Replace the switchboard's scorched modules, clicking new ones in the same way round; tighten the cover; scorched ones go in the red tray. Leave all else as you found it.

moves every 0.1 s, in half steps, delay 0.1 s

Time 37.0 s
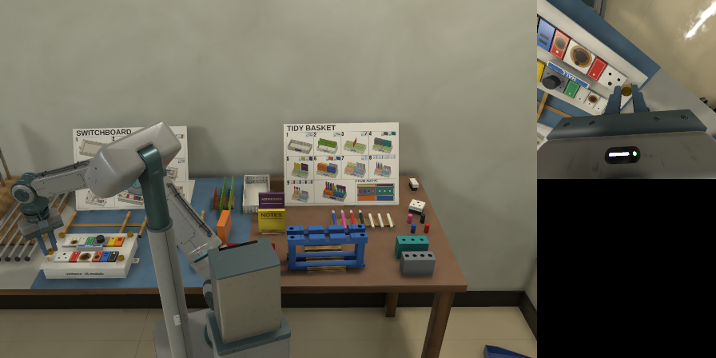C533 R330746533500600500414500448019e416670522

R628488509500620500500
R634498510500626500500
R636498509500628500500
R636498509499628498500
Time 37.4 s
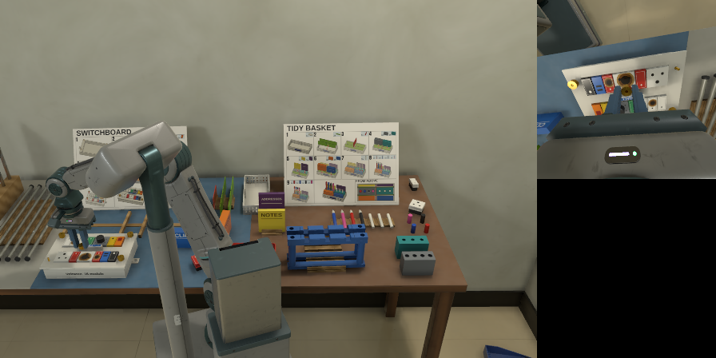C533 R356745535499600500405499530019e436655510

R636498509499628498500
R634502510499628498500
R631512510499628498500
R614544508499628498500
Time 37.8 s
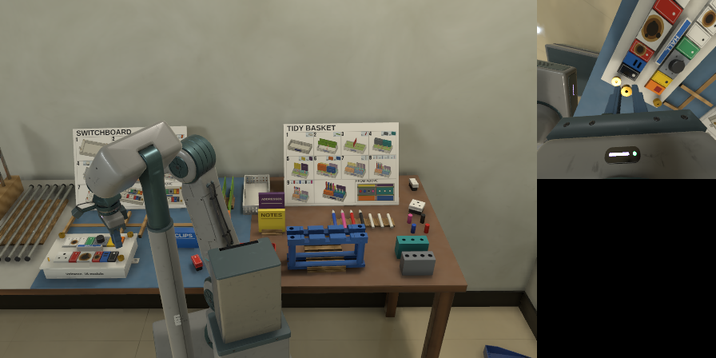C533 R383746536500600500463500593019e452648497

R590576507500624500500
R552592504500608497500
R523588502500584497500
R503568500500550500500
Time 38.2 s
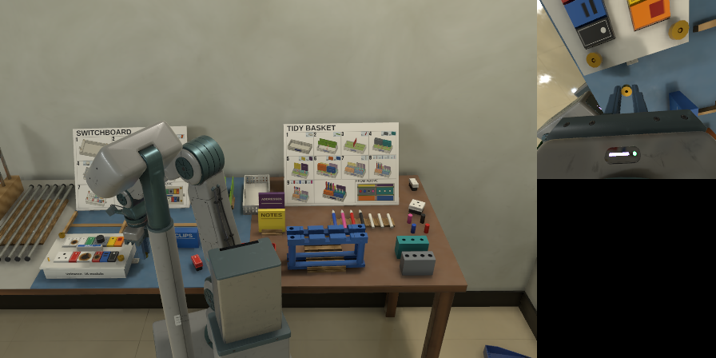C533 R396762537501600499536500593019e452648498

R500544500
R500520500
R497508500500500500513
hold
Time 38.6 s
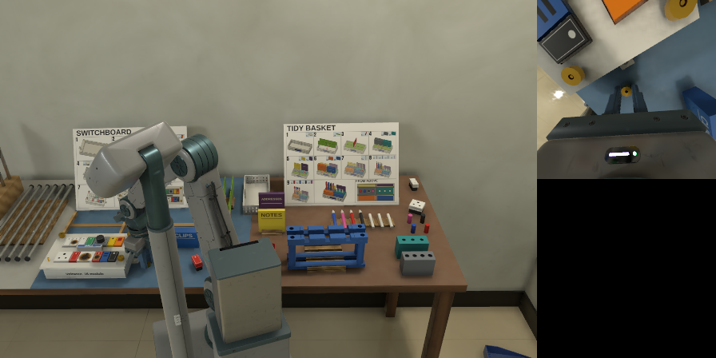C533 R396767537500600500545500589030e449649501

hold
hold
hold
R500498500
hold
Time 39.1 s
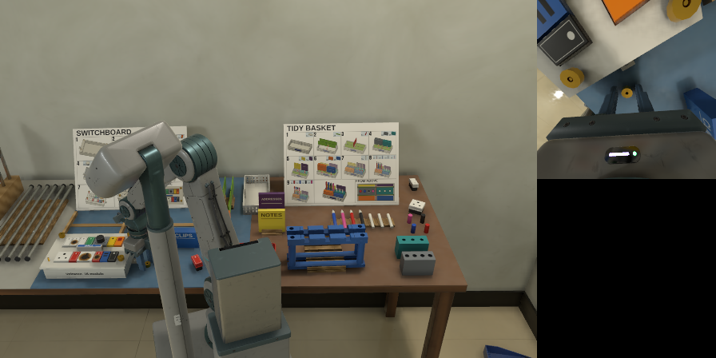C533 R396768537500600500545500589032e449649501

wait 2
R500488500
R500478500500502500500
R500468500500522500500
R500464500500546500500
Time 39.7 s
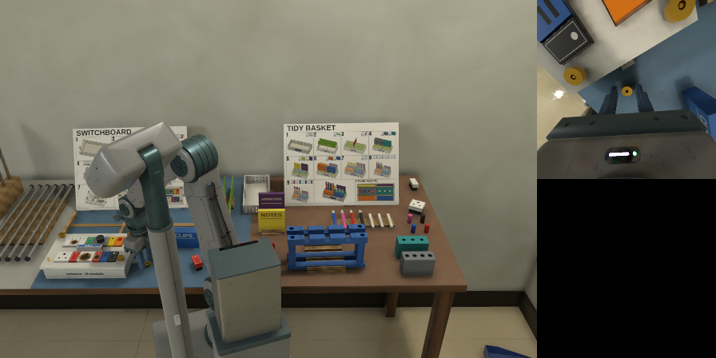C533 R396765537500600500546500589032e451648499

R497462500500578500500
R496464498500600500500
R490466498500612500500
R486466496500614500500
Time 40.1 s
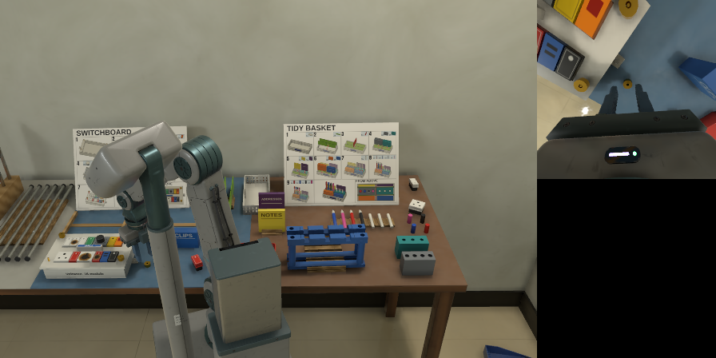C533 R395758537500600500586500550032e453647495

R482468494500614500500
R478472492500614500500
R474476490500614500500
R471480490500616500500
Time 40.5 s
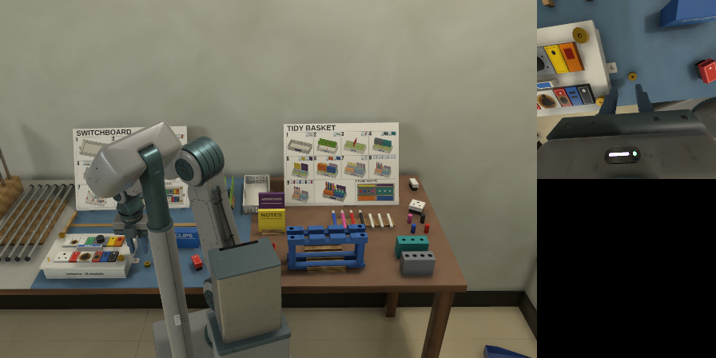C533 R391751536500600500597500475032e453647493

R470486488500616500500
R468490490500614500500
R467494488500614500500
R466496489500612500500
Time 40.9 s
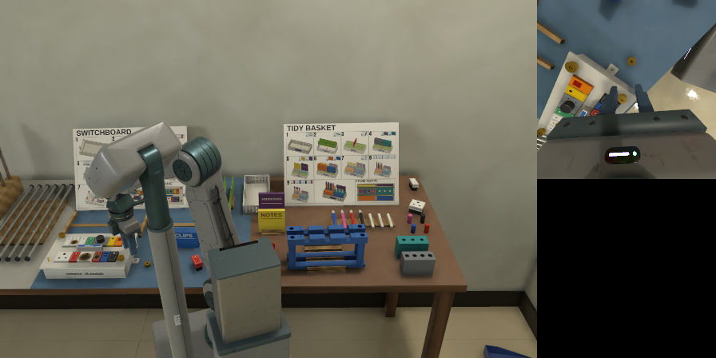C533 R385749533500600500550500413032e451647494

R470500488501596502500
R475500492501572502500
R485500494500540500500
R493500498500516500500
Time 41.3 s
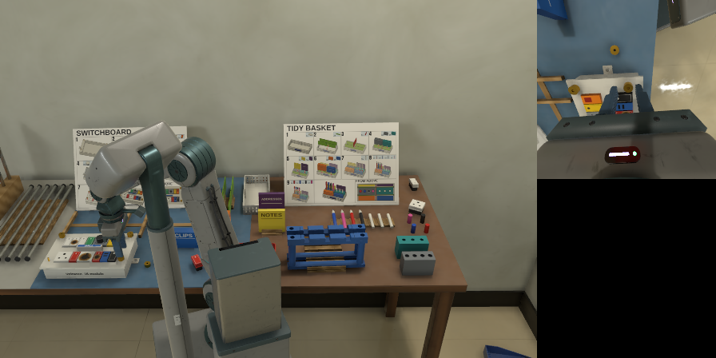C533 R379748531500600500492500400032e448648495

hold
hold
hold
R500510500500512500500
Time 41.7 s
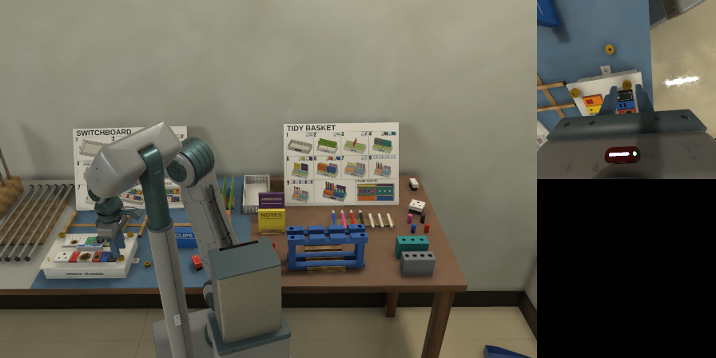C533 R379749531500600500489500401032e448648495

R502520499500522500500
R502528499500518500500
R502526499
R502518499
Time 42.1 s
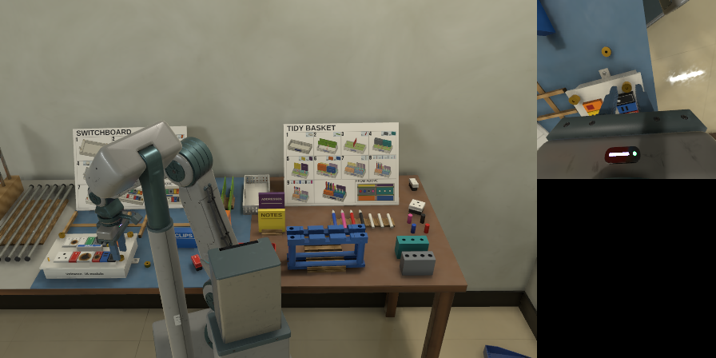C533 R379753531500600500479500402032e446649496

R500506500500492500468
R500500500500452500500
R500500500500404500500
R500500500500376500500
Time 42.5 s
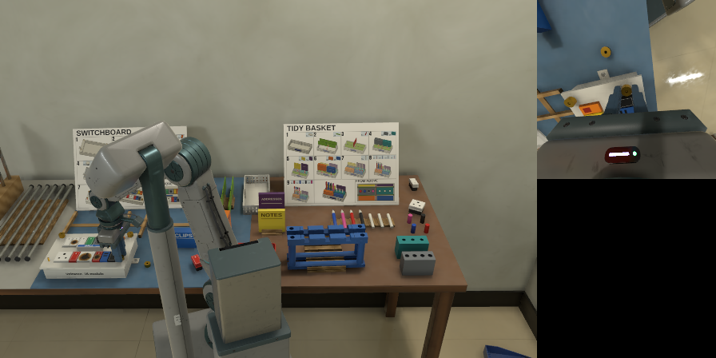C533 R379754531500600500499500400018e446649497

R500500500500370500500
R500500500499370498500
R500500500499370498500
R500500500499370498500
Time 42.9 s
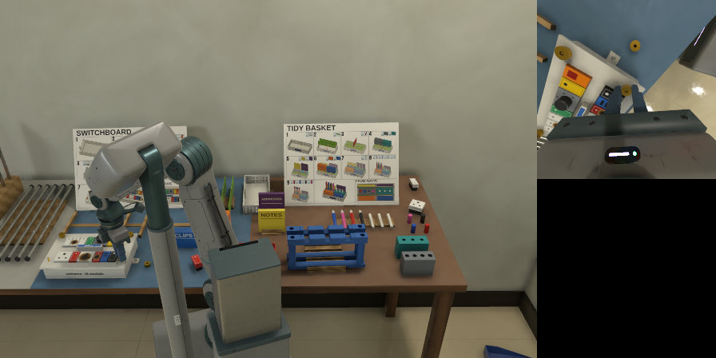C533 R379754531500600500577500436018e446649498

R502500499499370498500
R502500499499370498500
R502500499499370498500
R502500499500370500500
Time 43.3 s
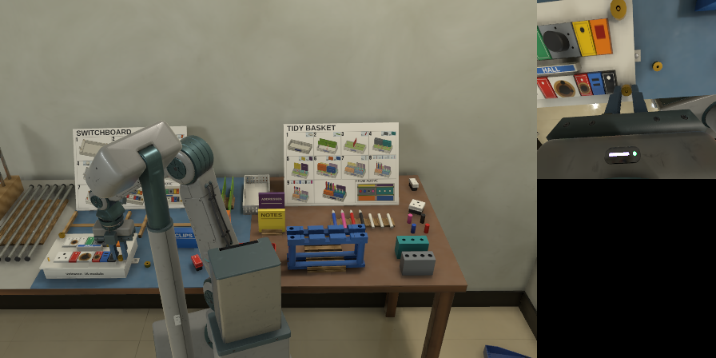C533 R379754531499600500598501520018e447649499

R502500499502370499500
R502500499502370499500
R502500499500370497500
R503500500500370497500
